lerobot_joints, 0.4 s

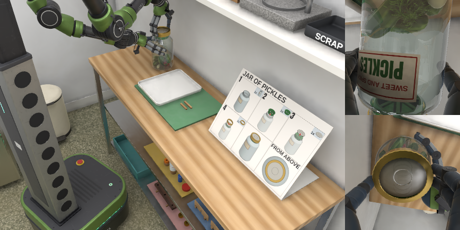R joints -13 21 82 -10 -65 -164, 654 -109 212, 0 0 -100, -100 3 0, 84, tips 0 -50 145, 12 50 146, -12 50 146. L joints -33 16 52 -92 -32 -2, 650 -105 123, 68 -61 -40, 67 74 0, 115, tips 0 66 146, 12 -66 147, -12 -66 147. Torso joints 767. Base. Camera -541 -1151 934, 60 49 -63, 63 -78 -1
{"right_j1.pos": -12.7, "right_j2.pos": 21.2, "right_j3.pos": 82.3, "right_j4.pos": -10.1, "right_j5.pos": -64.6, "right_j6.pos": -164.4, "right_grip.pos": 66, "right_thumb_x.pos": 0.0, "right_thumb_y.pos": -50.3, "right_thumb_z.pos": 145.1, "right_index_x.pos": 11.5, "right_index_y.pos": 50.2, "right_index_z.pos": 146.4, "right_middle_x.pos": -11.5, "right_middle_y.pos": 50.4, "right_middle_z.pos": 146.4, "left_j1.pos": -33.2, "left_j2.pos": 15.8, "left_j3.pos": 51.9, "left_j4.pos": -91.6, "left_j5.pos": -31.9, "left_j6.pos": -2.3, "left_grip.pos": 91, "left_thumb_x.pos": 0.0, "left_thumb_y.pos": 65.7, "left_thumb_z.pos": 146.5, "left_index_x.pos": 11.5, "left_index_y.pos": -65.7, "left_index_z.pos": 147.2, "left_middle_x.pos": -11.5, "left_middle_y.pos": -66.2, "left_middle_z.pos": 147.4, "t1.pos": 767.2, "forward.pos": 0.0, "left.pos": 0.0, "turn_left.pos": 0.0}

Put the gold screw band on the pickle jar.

{"right_j1.pos": -12.7, "right_j2.pos": 21.2, "right_j3.pos": 81.5, "right_j4.pos": -10.1, "right_j5.pos": -63.8, "right_j6.pos": -164.3, "right_grip.pos": 55, "right_thumb_x.pos": 0.0, "right_thumb_y.pos": -31.8, "right_thumb_z.pos": 144.2, "right_index_x.pos": 11.5, "right_index_y.pos": 34.6, "right_index_z.pos": 146.3, "right_middle_x.pos": -11.5, "right_middle_y.pos": 33.7, "right_middle_z.pos": 146.3, "left_j1.pos": -33.3, "left_j2.pos": 16.0, "left_j3.pos": 51.5, "left_j4.pos": -91.7, "left_j5.pos": -31.9, "left_j6.pos": -2.1, "left_grip.pos": 79, "left_thumb_x.pos": 0.0, "left_thumb_y.pos": 50.6, "left_thumb_z.pos": 149.8, "left_index_x.pos": 11.5, "left_index_y.pos": -52.7, "left_index_z.pos": 150.2, "left_middle_x.pos": -11.5, "left_middle_y.pos": -53.0, "left_middle_z.pos": 150.1, "t1.pos": 767.1, "forward.pos": 0.1, "left.pos": -0.1, "turn_left.pos": 0.0}
